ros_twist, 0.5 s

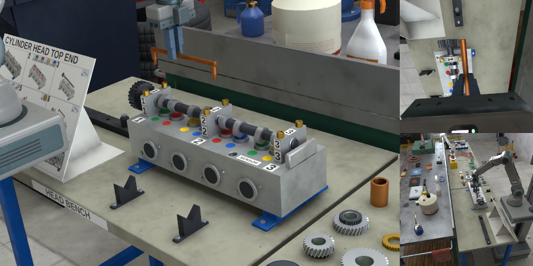R 454 -190 257, 0 0 -100, 100 1 0, 11. Base. Camera -470 -1262 712, 61 67 -43, 71 -70 -9

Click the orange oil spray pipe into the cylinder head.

twist: {linear: {x: 0.013, y: -0.216, z: -0.076}, angular: {x: 0.01, y: 0.00, z: -0.01}}
gripper: {position: 0.000}
cmd_vel: {linear: {x: 0.000, y: 0.000}, angular: {z: 0.000}}
